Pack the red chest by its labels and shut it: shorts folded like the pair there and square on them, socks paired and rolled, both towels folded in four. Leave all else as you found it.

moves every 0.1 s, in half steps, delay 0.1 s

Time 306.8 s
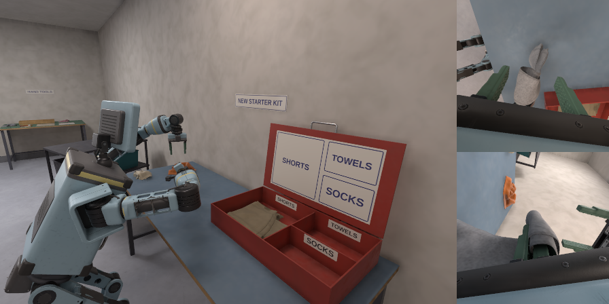C515 R422613590468509594455411493004e456600463 L417594604500600500595500531075e346568611

hold
hold
R500500500500500500500
hold
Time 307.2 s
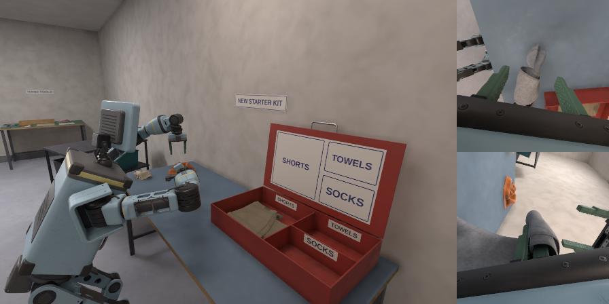C515 R422613590468509594455411493004e456600463 L417594604500600500595500531075e346568611

hold
hold
hold
hold
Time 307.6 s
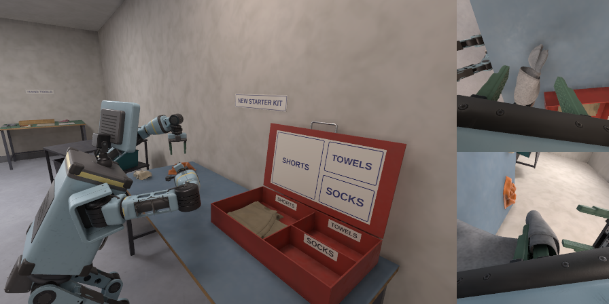C515 R422613590468509594456411493004e456600463 L417594604500600500595500531075e346568611

hold
hold
hold
hold
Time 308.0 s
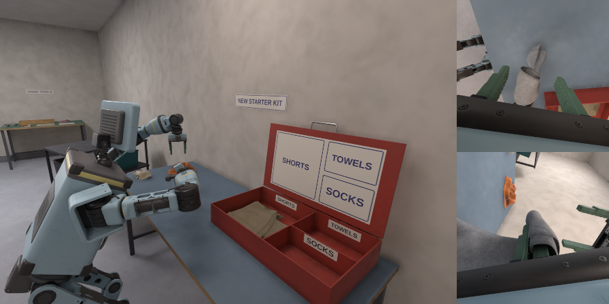C515 R422613590468509594456411493004e456600463 L417594604500600500595500531075e346568611

hold
hold
hold
hold
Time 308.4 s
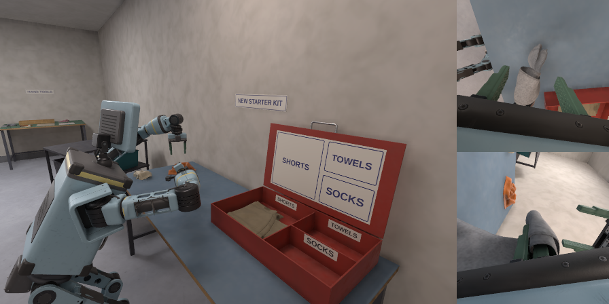C515 R422613590468509594456411493004e456600463 L417594604500600500595500531075e346568611

hold
hold
hold
hold
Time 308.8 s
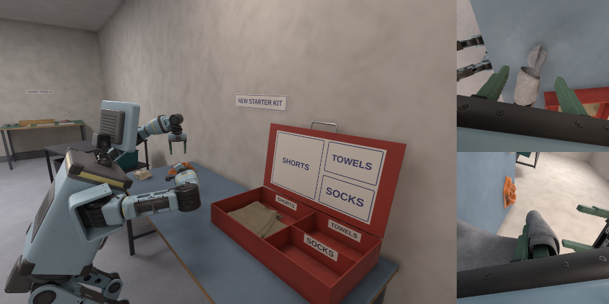C515 R422613590468509594456411493004e456600463 L417594604500600500595500531075e346568611

hold
R500500500500500497500
R496500502502498486500
R492500503506496467500
R487500505509492443500
